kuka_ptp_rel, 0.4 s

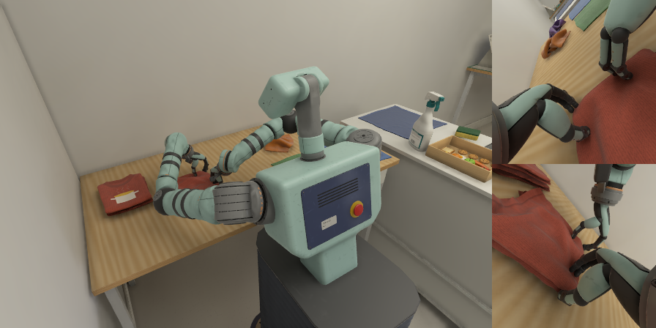R joints 109 15 -89 92 80 -99 135, 508 130 798, 7 0 -100, 100 5 6, 38, tips 13 14 104, 17 64 106, 3 64 105. L joints 68 40 -28 74 107 -97 -11, 634 159 799, -2 6 -100, -31 95 6, 38, tips 13 -14 104, 18 -64 105, 4 -64 105. Torso joints 131. Base. Camera -401 466 1523, 74 -39 -55, -48 -87 -4

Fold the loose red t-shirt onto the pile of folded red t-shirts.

R: PTP_REL {A1 -0.07, A2 -0.01, A3 0.12, A4 -0.55, A5 -0.16, A6 0.34, A7 -0.64}
R: GRIP(26.9)
R: SET_thumb({thumb_x -0.1, thumb_y 5.0, thumb_z 0.0})
R: SET_index({index_x -0.2, index_y -7.3, index_z -0.3})
R: SET_middle({middle_x -0.1, middle_y -5.3, middle_z 0.2})
L: PTP_REL {A1 -0.11, A2 0.35, A3 0.11, A4 0.30, A5 0.29, A6 -0.17, A7 0.08}
L: GRIP(27.0)
L: SET_thumb({thumb_x 0.0, thumb_y -5.9, thumb_z -0.5})
L: SET_index({index_x 0.0, index_y 6.7, index_z 0.4})
L: SET_middle({middle_x 0.2, middle_y 6.0, middle_z -0.6})
